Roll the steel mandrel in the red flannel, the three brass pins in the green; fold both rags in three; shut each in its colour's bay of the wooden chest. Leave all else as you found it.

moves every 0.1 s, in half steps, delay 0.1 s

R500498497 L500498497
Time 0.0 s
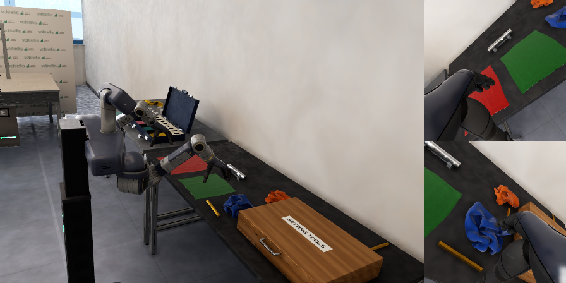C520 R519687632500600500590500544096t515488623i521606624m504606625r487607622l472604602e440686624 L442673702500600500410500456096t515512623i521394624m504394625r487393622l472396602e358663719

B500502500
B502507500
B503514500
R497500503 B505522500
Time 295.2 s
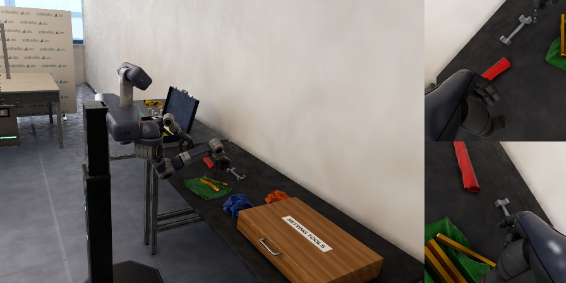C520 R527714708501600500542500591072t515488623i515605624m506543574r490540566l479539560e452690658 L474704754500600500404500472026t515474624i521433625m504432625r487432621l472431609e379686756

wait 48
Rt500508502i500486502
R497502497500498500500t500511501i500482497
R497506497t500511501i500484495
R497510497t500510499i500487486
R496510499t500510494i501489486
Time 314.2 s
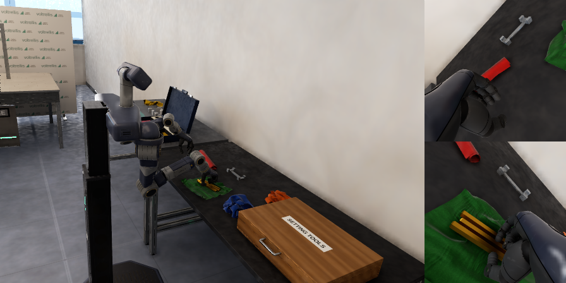C520 R512728693500600500571500570010t518529607i517565608m506544574r490540566l479539559e434706639 L474704754500600500404500472026t515474624i521433625m504432625r487432621l472431609e379686756

R504462496
R511462494501502501500e507482531
R522464493500504500500e511478536
R532466491500506500500
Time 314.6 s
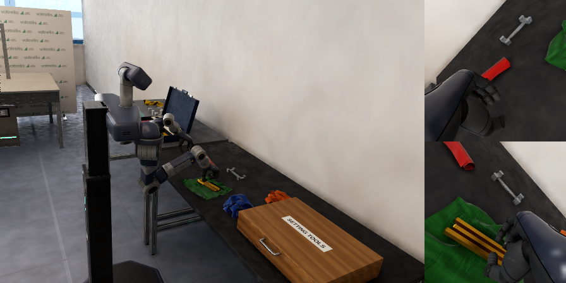C520 R514720693500600501572500570010t518529607i517565608m506544574r490540566l479539559e435703645 L474704754500600500404500472026t515474624i521433625m504432625r487432621l472431609e379686756

R541470491500506500500
R538480491500504500500
R529486491501504499500
R517492493
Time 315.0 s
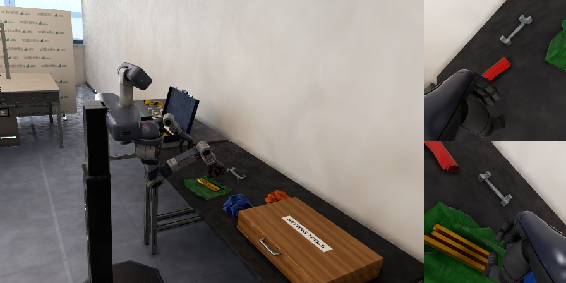C520 R521715692500600500574500567010t518529607i517565608m506544574r490540566l479539559e440699650 L474704754500600500404500472026t515474624i521433625m504432625r487432621l472431609e379686756

hold
R499500499500500500500
hold
hold
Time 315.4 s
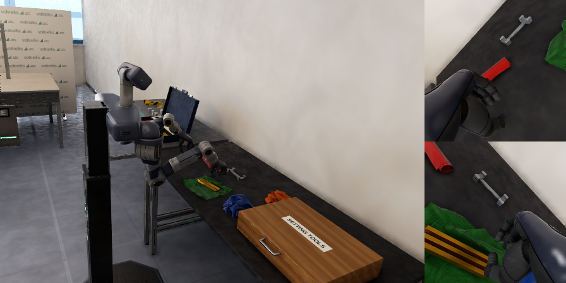C520 R523714691500600500575500566010t518529607i517565608m506544574r490540566l479539559e441699650 L474704754500600500404500472026t515474624i521433625m504432625r487432621l472431609e379686756

Rt500498504i499504506m500500504r500500501
Rt500487514i498516515m499504521r500497512l500499504
Rt500474518i499530517m498525543r498512541l500501526
Rt499465513i502534510m497548545r497546554l497524546
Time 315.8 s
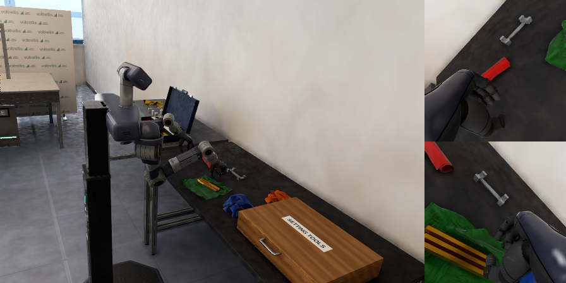C520 R523714691500600500575500566032t518517620i515581623m505547596r490538581l479536566e441699650 L474704754500600500404500472026t515474624i521433625m504432625r487432621l472431609e379686756

Rt500472504i505524502m497557530r497562542l492559540
Rt498484499i505508500m500541510r499551517l490564518
Rt498493498i503503499m501521500r500529500l496542498
Rm501507499r500512498l500516494
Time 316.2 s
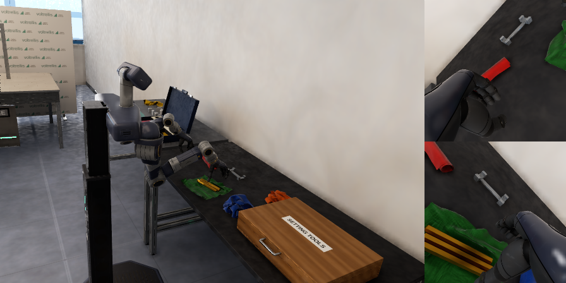C520 R523714691500600500575500566096t516489624i521603625m504604626r487600623l470600605e441699650 L474704754500600500404500472026t515474624i521433625m504432625r487432621l472431609e379686756

R500498497t499504501i500495501m500497500r500498499l502490504 Lt500502500i500498500m500498500r500498500l500498500
R501498496t500513501i500486501m500488500r500489500 L505498491
R505498494500498500500t500516501i500485501m500488500r500488500l500491504 L512500481l500498500
R511500494500496500500i500489500m500489500r500488500l500491502 L520500472500498500500
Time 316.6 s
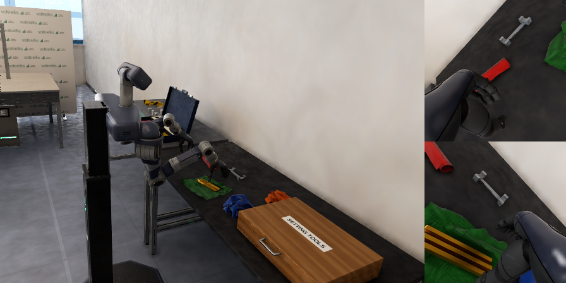C520 R524714691500600500575500567079t515500625i521592626m504596625r487594622l472591609e442699651 L476704752500600500404500471030t515475624i521431625m504431625r487430621l472429609e381686756

R515500492500494500500t500511500i500490500m500488500r500489500l500486501 L526502467500496500500
R514498491t500513500i500489500m500488500r500488500 L528504466
R512498492500496500500t500513500i500489500m500488500r500488500l500491499 L526506464500496500500
R512500492500494500500t500511500i500489500m500488500r500488500l500498499 L526506464
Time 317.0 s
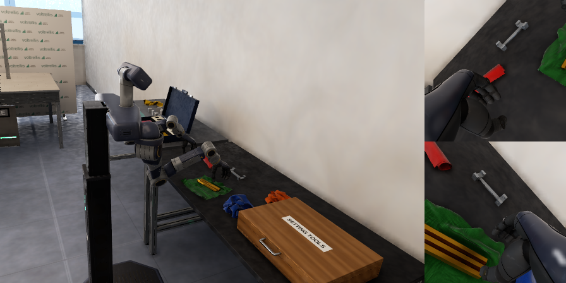C520 R527714690500600500572500569051t515514625i521579626m504582625r487580622l472577610e445698651 L482705746500600499405500469030t515475624i521431625m504431625r487430621l472429609e388687757

R512500492t500509500m500488500r500489500l500496500 L526508467501496499500
R512500492500496500500t500502500i500494500m500495500r500495500l500496500 L526510467e536498502
R512500492500494500500t500503500i500496500m500495500r500497500 L526510467500496500500
R512500492t500501500i500498500m500499500 L525510469
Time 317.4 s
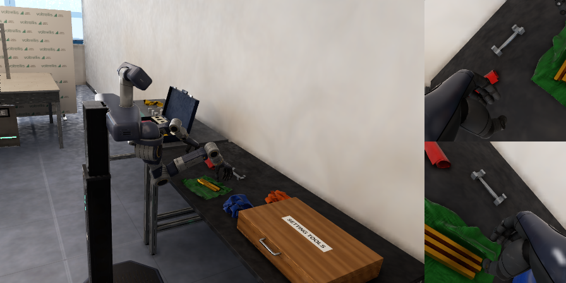C520 R530714689500600500569500572036t515521625i521571626m504572625r487571622l472572609e448697652 L488707739500600500406500466030t515475624i521431625m504431625r487430621l472428609e396687757

R512500492501496499500t500506499i500496499m500497499 L525512469500496500500
R511500494501494499500t500501500i500499500m500499500 L524512470
R511500494500496500500t500505499i500497499m500498499 L524512470501496499500
R511500494500496500500t500499500i500501500m500499500 L524514470
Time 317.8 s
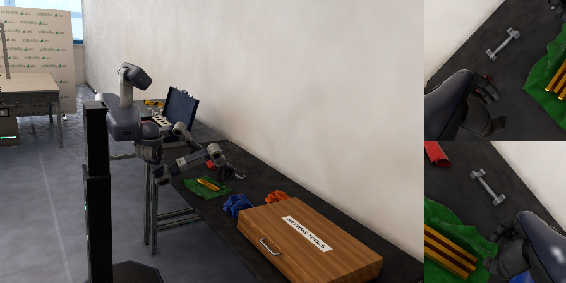C520 R533715688500600500567500574030t515524624i521568625m504570625r487570622l472572609e450696652 L493710733500600500407500464030t515475624i521431625m504430625r487430621l472428609e403688756

R511502494500496500500 L524514470500498500500
R511504494500496500500 L522514472500496500500
R510506495500496500500 L522516472e531500493
R510510495500496500500 L521520473500496500500e528500493
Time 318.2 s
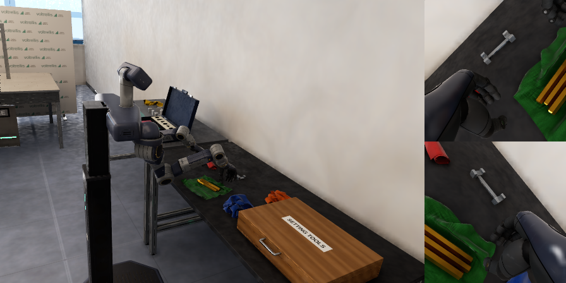C520 R536716687500600500564500576030t515524624i521569625m504569625r487570622l472572609e453696652 L499714727500600500408500461030t515475624i521431625m504431625r487430621l472428609e410689754

R510514495500496500500 L523522475500496500500
R508520494500496500500 L523526475500496500500
R508522494501496499500 L520526475501496499500
R507518495501496499500 L514520481501496499500
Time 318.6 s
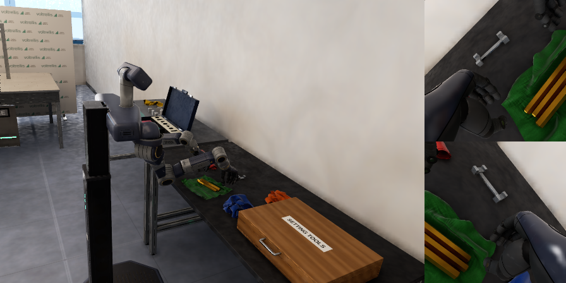C520 R538720686500600500562500579030t515524624i521569625m504569625r487570622l472572609e454697651 L504720722500600500409500458030t515475624i521431625m504430625r487430621l472428609e415690751

R503512497 L509514487
L504508493
hold
R499500499
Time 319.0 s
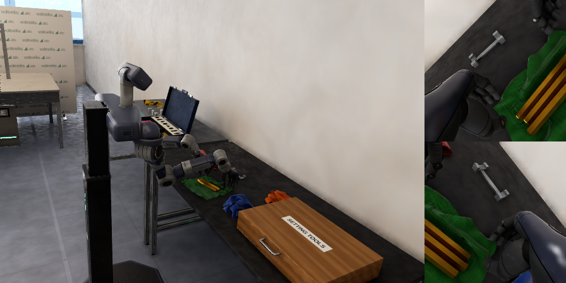C520 R539722686500600500561500579030t515524624i521569625m504569625r487570622l472572609e454697650 L505722720500600500410500457030t515475624i521431625m504430625r487430621l472428609e417691749

hold
L500500497
R500510497 L500510497
R500522497e497500500 L497520497
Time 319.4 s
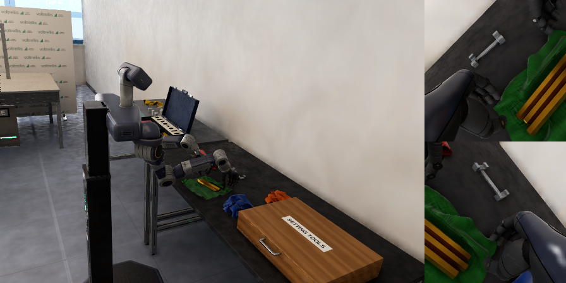C520 R539723686500600500561500579030t515524624i521569625m504569625r487570622l472572609e454697650 L506723720500600500409500458030t515475624i521431625m504430625r487430621l472428609e416691749

R499528499 L496524499
R499524501 L496524499500498500500
R499514499 L499514499
hold
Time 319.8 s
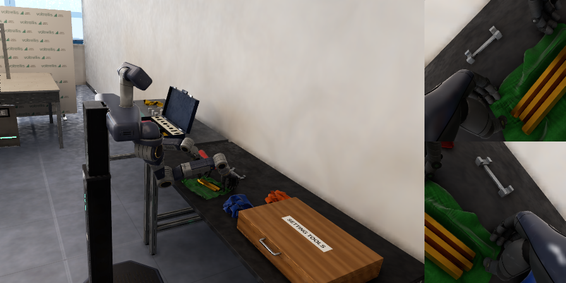C520 R539728686500600500561500579030t515524624i521569625m504569625r487570622l472572609e453698650 L505728720500600500410500457030t515475624i521431625m504431625r487430621l472428609e415693748

hold
hold
R499500499
R499502499 L497500497
R499504499
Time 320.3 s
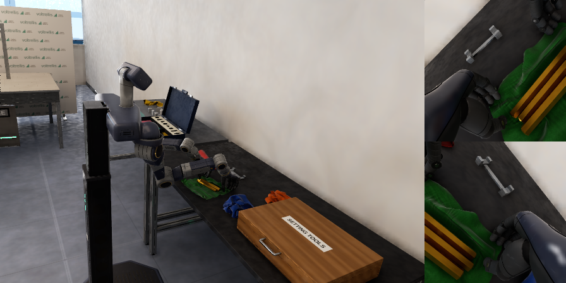C520 R539728686500600500561500579030t515524624i521569625m504569625r487570622l472572609e453698649 L505728720500600500410500457030t515475624i521431625m504431625r487430621l472428609e414694748

R500506497 L499500499
Rt500501500
R497504497499500501500
Ri501501501
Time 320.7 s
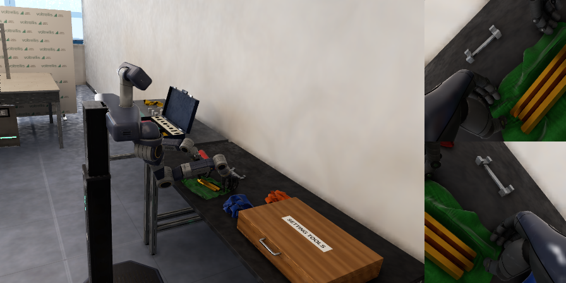C520 R539728686500600500561500579030t515524624i521569625m504569625r487570622l472572609e453698649 L505728720500600500410500457030t515475624i521431625m504431625r487430621l472428609e414694748

hold
Rm500501501 L499500499
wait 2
Rt500504500i500494500m500495500r500495500l500495500 Lt500495500i500505500m500504500r500505500l500505500
hold
R498504496i500494500m500494500r500494500l500495500 Li500505500m500504500r500505500l500505500
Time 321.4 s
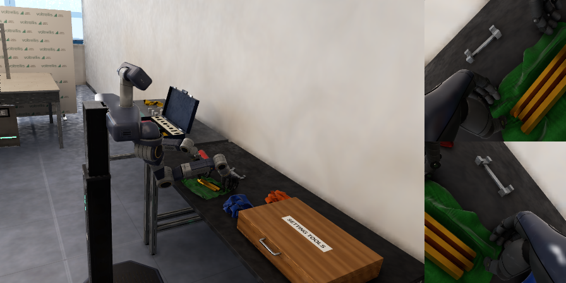C520 R539728686500600500561499579026t515526624i521567626m504567626r487568622l472569609e453698649 L505728720500600500410500457026t515473624i521433626m504432625r487433621l472431609e414694748

Rt500503501i500494500m500495500r500494500l501495500 Lt500496500i500505500m500505500r500505500l500505500
Rt500503501i500494500m500495500r500494500l501495500 Lt500497500i500505500r500505500l500505500
Rt500504500i500494500m500494500r500494500l500495500 Lt500497500i500506500m500504500r500505500l500505500
R497504497t500506500i500494500m500494500r500494500l500495500 Lt500496500i500506500m500505500r500505500l501505500
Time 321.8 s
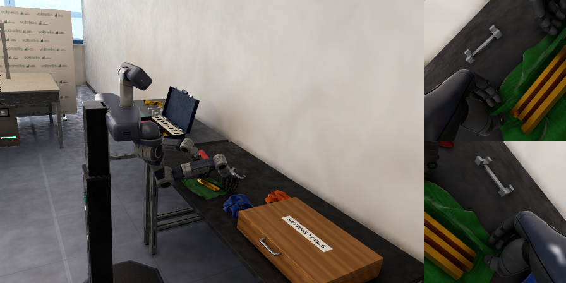C520 R539728686500600500561500579015t515530625i521559626m504560626r487561622l473563609e453698649 L505728720500600500410500457016t515469624i521439626m504438625r487439622l472437609e414694748

Rt500507500i500494500m500494500r500494500l500495500 Li500506500r500505500l501505500
Rt500506500i500494500m500494500r500494500l500495500 Lt500496500i500506500m500505500r500505500l500505500
Rt500507500i500493499m500494500r500494500l500495500 Lt500496500i500506500m500505500r500505500l500505500
R498504496t500509499i500492498m500494500r500494500l500495500 Lt500496500i500506499m500505500r500505500l500505500
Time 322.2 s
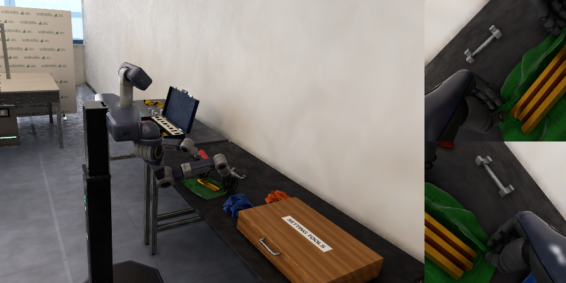C520 R539728686500600500561500579005t515534625i521554627m504553626r487553622l472557609e453698649 L505728720500600500410500457006t515465624i521446626m504443625r487445622l472443609e414694748

Rt500504499i499495499m500494500r500494500l500495500 Lt500496500i500506499m500505500r500505500l500505500
Rt501513496i498490496m500497498l500494500 Lt499495500i500505498m500505500r500505500l500505500
R500502497t502521493i498486495m500496498 Lt499494500m500505500r500505500l500504500
Rt503528490i498483493m501496497 Lt499496500m500505500
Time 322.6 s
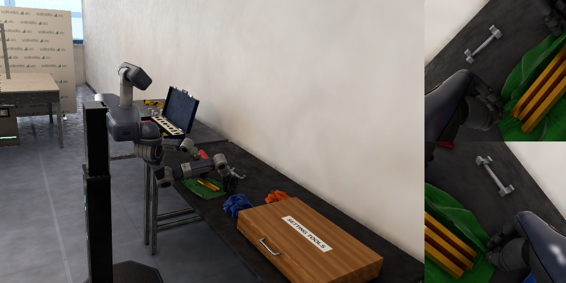C520 R539728686500600500561500579000t514535626i521552626m504548625r487547622l472550609e453698649 L505728720500600500410500457000t515463625i522449626m504448626r487451622l472449609e414694748

Lt500492498i499504499m500502499
R499502499 Lt501484494i499508497m500503498
Lt502476491i498512496m501505497
Rm500494497 Lt502476490i498513494
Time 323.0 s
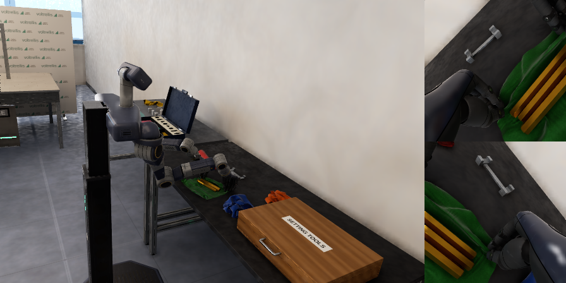C520 R539728686500600500561500579000t514537625i518550625m505549625r487547622l472549609e453698649 L505728720500600500410500457000t515462625i521450626m504450625r487453622l472451609e414694748

R498504496 L499500499
hold
L499500499
R497502495 L497500497
hold
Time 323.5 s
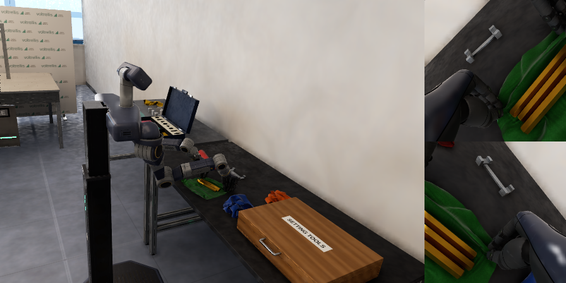C520 R539728686500600500561500579000t513538625i518550625m504549625r487547622l472549609e453698649 L505728720500600500410500457000t513460625i518449626m505450625r487453622l472451609e414694748

R497504495
L499502499
hold
R497504495 L497500497
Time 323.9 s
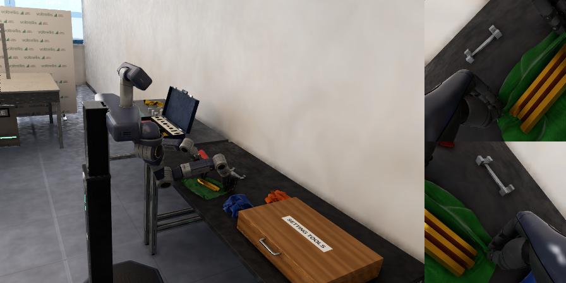C520 R538728686500600500561500579000t513538625i518550625m504549625r487547622l472549609e453699649 L505728720500600500410500457000t513460625i518449626m505450625r487453622l472451609e414694747

hold
hold
R497504495 L499502499
hold
hold
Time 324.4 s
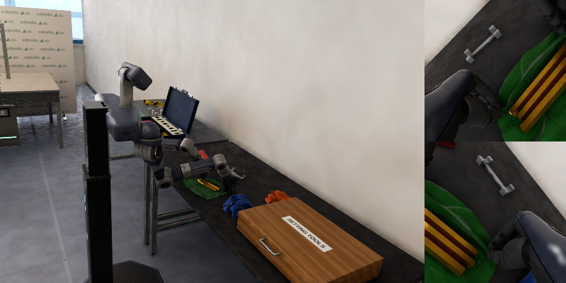C520 R538728685500600500561500579000t513538625i518550625m504549625r487547622l472549609e452699649 L504728720500600500410500457000t513460625i518448626m505450625r487453622l472451609e414694747

hold
R500500494501498499500 L497498497
R498494493 L494494498501500499500
R498488493504498496500 L493488496504500496500
R497482495507498495500 L490482496505498494500
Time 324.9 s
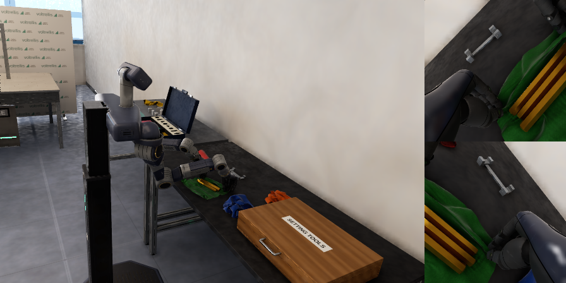C520 R538727685501600501560499580000t513538625i518550625m504549625r487547622l472549609e452700648 L504727720501600501410501457000t514460625i518448626m505450625r487453622l472451609e413694747

R495480493505498494500 L490480496505498494500
R495480493505496494500 L491482498505500494500
R498484496 L493486499504500496500
R500488497503500497500 L494490498503498497500
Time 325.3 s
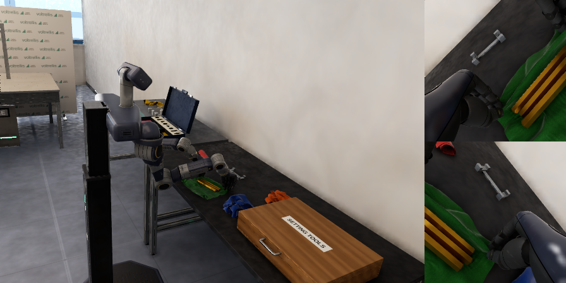C520 R537723684505600505558493581000t513538625i518551625m504549625r487547622l472549609e451700647 L502724719505600505410507456000t514460625i518449626m505450625r487453622l472451609e412695747

L496494499
hold
hold
R501498496
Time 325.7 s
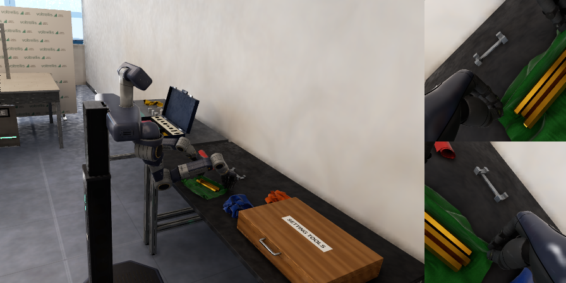C520 R537722684506600506558492581000t513538625i518551625m504549625r487547622l472549609e451701647 L502723719506600505411508456000t514460625i518449626m505450625r487453622l472451609e412695747

hold
hold
R497498492501500499500 L496498496503500500500
R494496489503498497500 L490496494505500497500
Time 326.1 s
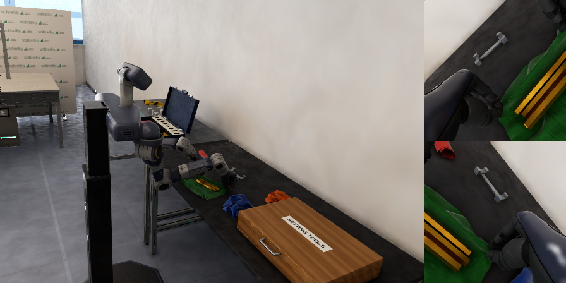C520 R537722684506600506558492581000t513538625i518551626m504549625r487547622l472549609e450701646 L502723719506600505411508455000t514460625i518449626m505450625r487453622l472451609e412695747

R489496485504498496500 L485496490507500495500
R486496480507500493500 L482496487507498495500
R486498480507500493500 L481498486505498494500
R486500480505498494500 L482500487507498493500
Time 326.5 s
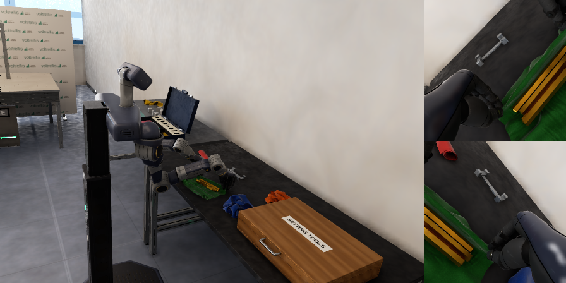C520 R535722681510599510557486581000t513538625i518551626m504549625r487547622l472549609e447704642 L499722717510599510411513455000t514460625i518448626m505450625r487453622l472451609e410697746

R487500478505498494500 L482500487508498494500e491504498
R488502481505498494500 L481500488507498495500e493502499
R488504481505500494500 L479504487505498497500
R486506480505500494500 L481506486504498496500
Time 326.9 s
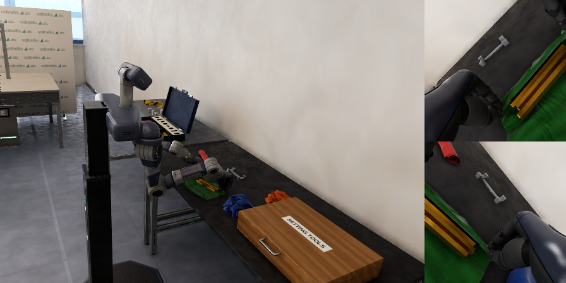C520 R532722678514598514554480582000t514538625i518551626m504549626r487547622l472549609e443708636 L496722714514598514413519455000t514460625i518448626m505450625r487453622l472451609e407698745

R486508480504500496500e483512474 L481508486504500496500
R489510479504500496500e483510474 L482510487505500497500
R492510485502500494500 L485510490505498497500
R495506488501500496500 L491506492
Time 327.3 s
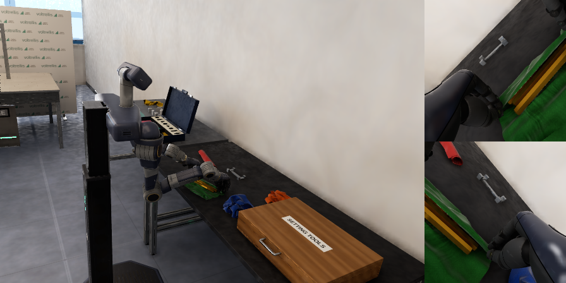C520 R529724675517597518553476581000t514538625i518551626m504549626r487547622l472549609e439711630 L493724711518597517414524455000t514460625i518448626m505450625r487453622l472451609e405700743

R498504490 L493504496
hold
hold
hold
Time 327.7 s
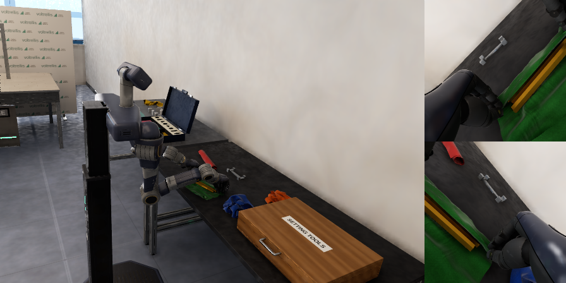C520 R528725675518597518553475581000t514538625i518551626m504549626r487547622l472549609e438711628 L492725710518597518414525455000t514460625i518448626m505450625r487453622l472451609e405700743

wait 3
R499498499500500500500 L499498499500500500500
hold
R500500497
hold
R499498499 L499498499
R499498499
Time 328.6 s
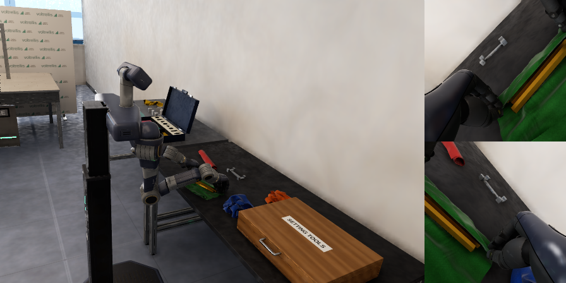C520 R528725675518597519552475581000t514538625i518551626m504549626r487547622l472549609e438711628 L492725710519597518414525455000t514460625i518448626m505450625r487453622l472451609e405700743

hold
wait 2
Rt503520492i502487495m500496498r500502500l500502500 Lt503481492i501512495m500503497r500498500l500499500
Rt502508496i503497498m500505499r500510501l499508501 Lt502493496i502502498m499495499r500493500l499493501
Rt501494499i502511501m500513500r500515501l499519501 Lt501507499i502490500m499489500r500483500l499484501
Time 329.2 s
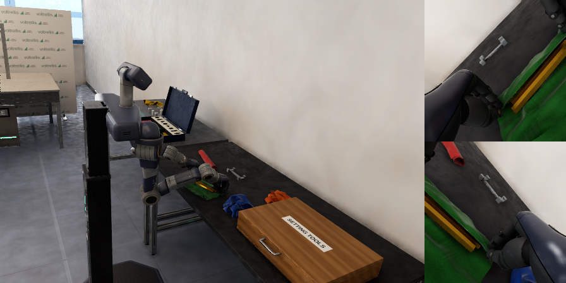C520 R528725675518597518553475581000t515540625i521552626m504550625r487549622l472551609e438711628 L492724710518597518414525455000t514460624i519448626m504449625r487451622l472449609e405700743

Rt500488500i500514501r500516500l500515500 Lt501513500i502486500m500489500r499482500l501486500
Rt500485500i499516499m500513500r501509499l501512499 Lt500516501i501485500m500487501r500487500l501488500
Rt500491500i500508499r500507499 Lt500509501i501492500l501494499
Rt500497500 Li500498500m500495500r501498500l500496500
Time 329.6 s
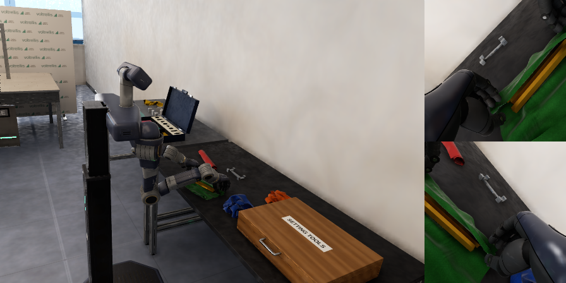C520 R528725675518597518553475581024t515527624i521567625m504565625r488564622l472568609e438711628 L492724710518597518414525455024t515473624i521433625m504435625r487434622l472433610e405700743

Lm500499500
Ri500499500r500501500
hold
L499500499
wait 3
R502494494497498503500 L497492503497500503500
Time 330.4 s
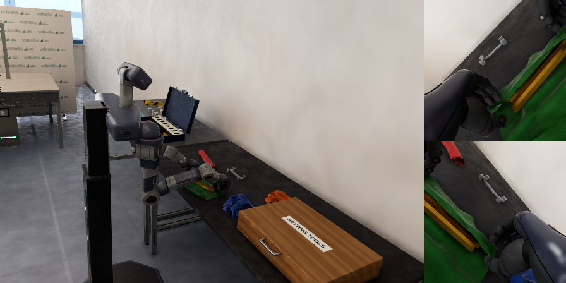C520 R528725675518597518553475581024t515527624i521566625m504567625r487567622l472568609e438711628 L492725710518597518414525455025t515473624i521434625m504434625r488433622l472432610e405700743

R506486490493498505500 L495486506495500506500
R507482493492496506500 L496482504493502507500
R504482496492496506500 L497482503493502507500
R501488496493498505500 L499488501
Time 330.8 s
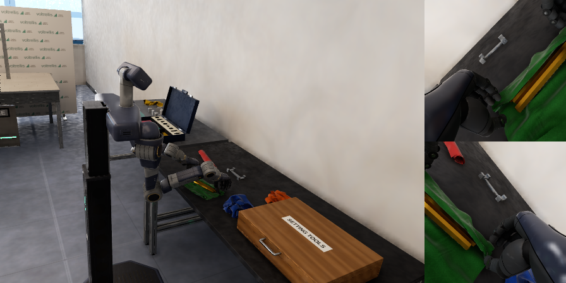C520 R529722673514598514552481583024t515527624i521566625m504567625r487567622l472568609e443708635 L491722711514598514413519455025t515473624i521434625m504434625r488433622l472432610e406699743

L499494499499500501500
hold
hold
R497498500500498500500t500496500i500505500m500505500r500505500l501505500 L501500499499502501500t500504500i500496500m500496500r500496500l500496500
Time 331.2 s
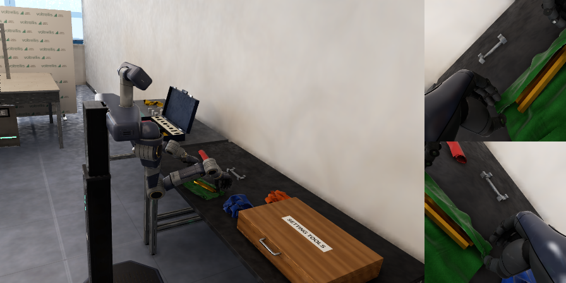C520 R529721673512598512551483584024t515527624i521566625m504567625r487567622l472568609e444708636 L491721711513598513412517455025t515473624i521434625m504434625r488433622l472432610e406699743

R496498504499496501500t500487500i500513500m500513500r500513500l501512500 L504500498497502503500t500512500i500488500m500488500r500489500l500487500
R493498507496494504500t500479500i500521500m500519501r500521500l499521500 L505498497497504503500t500520500i500480500m500482500r500482500l499480500
R492498509495494503500t500476500i500523500m500523500r500518501l500520498 L508498494496506504500t500524500i500476500m500478500r500477500l500481498
R492498509495492503500r500515500 L509498492495506506500m500483500r500482500l501488498
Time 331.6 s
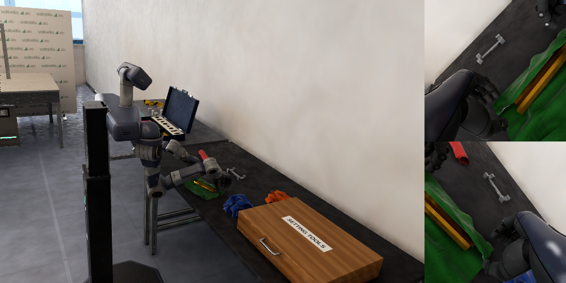C520 R528721674510599510549486586055t515512625i521582626m504582625r487583622l472586610e445707638 L492721711511599510411514457053t515487625i521419626m504420625r488420622l471415610e408698744

R492498509495492506500r500509499l501506497 L508496494495506506500l501493497
R492496509495492506500m500503500 L510496495495506506500m500496500
R492496509493492505500i500501500 L510498495495506506500
R492496509493492505500 L509498492496506504500l500499500
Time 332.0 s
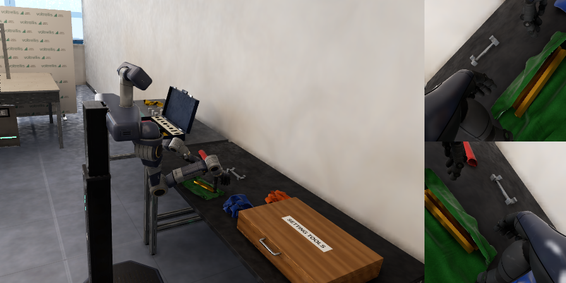C520 R527721676506600507545491589080t515499624i521594625m504594625r487594622l473591608e447705640 L494721709507600506409509460080t515501625i521406626m504406625r488406622l472406607e410698744

R492498509496492504500 L509496492496506504500l500501501
R492498509496492504500 L510496495495506506500l501500500
R493498507493492505500 L508498494495506506500l500499500
R495498506495492503500 L508498494496506504500
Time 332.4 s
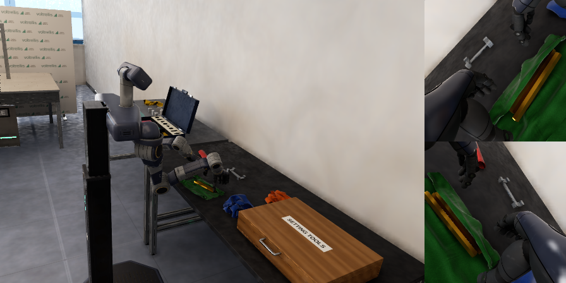C520 R525720678502600503539496592081t515499624i521594625m504595625r487595621l473592608e449704642 L497720708502600502407503464080t515501625i521406626m504406625r488406622l472405607e413696745

R493498505497494503500 L505498497
R496498502 L501498496
L500498497500500500500l500499500
L499498499
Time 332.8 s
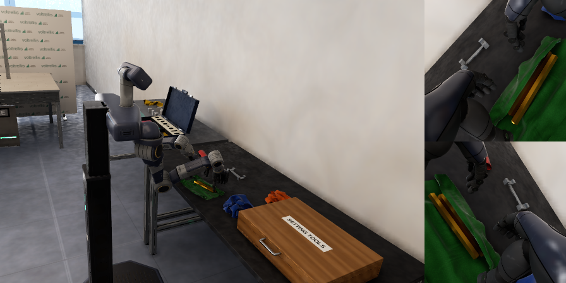C520 R524720680500600500535500594081t515499624i521594625m504595625r487595621l473592608e451702644 L498720707500600500406500467080t515501625i521406626m504406625r488406622l472405607e415695745

hold
hold
R499502499 L499504499
R499508499 L497508497
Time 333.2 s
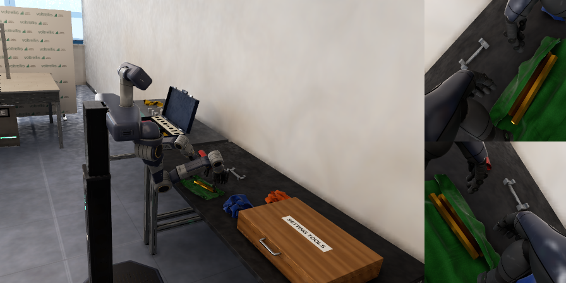C520 R524720680500600500535500594081t515499624i521594625m504595625r487595621l473592608e451702644 L498720707500600500406500467080t515501625i521406626m504406625r488406622l472404607e415695745

R497512500 L497512497
R496514499 L497514497
R496516499 L496516496
R496518499 L496516496
